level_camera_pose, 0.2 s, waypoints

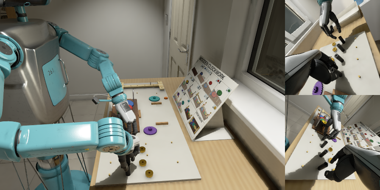R -48 488 470, 0 100 0, 44 0 90, 17, tips 15 25 124, 16 69 125, 7 44 74. L -68 511 648, 0 100 0, -70 0 72, 8, tips 14 -35 124, 25 -57 126, 6 -59 125. Base. Camera 564, 0 45 89, 100 1 0
R488622368500600500544500590017t500500500i500500500m500500500 L483628412500600500430500572008t500500500i500500500m500500500 B500500500

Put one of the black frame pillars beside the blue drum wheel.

L483623412500600500430500572000t504485495i497510496m500507497
